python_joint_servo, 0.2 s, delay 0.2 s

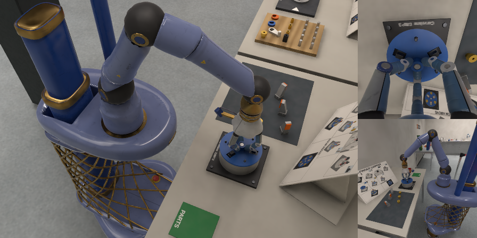R joints 20 23 32 111 -16 51 -38, 474 43 937, 0 -1 -100, 52 85 -1, 18, tips 0 -18 146, 15 8 146, -14 8 146. Torso joints 510. Base. Camera 550 -569 1817, -27 56 -78, 91 42 -2
arm.servo_j([0.352, 0.398, 0.559, 1.940, -0.284, 0.885, -0.666])
arm.gripper.move(0.018)
arm.move_thumb(0.000, -0.018, 0.146)
arm.move_index(0.015, 0.008, 0.146)
arm.move_middle(-0.014, 0.008, 0.146)
torso.move(0.510)
base.move(0.000, 0.000, 0.000)

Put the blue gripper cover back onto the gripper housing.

arm.servo_j([0.347, 0.404, 0.554, 1.941, -0.288, 0.878, -0.653])
arm.gripper.move(0.020)
arm.move_thumb(0.000, -0.019, 0.146)
arm.move_index(0.016, 0.009, 0.146)
arm.move_middle(-0.015, 0.009, 0.147)
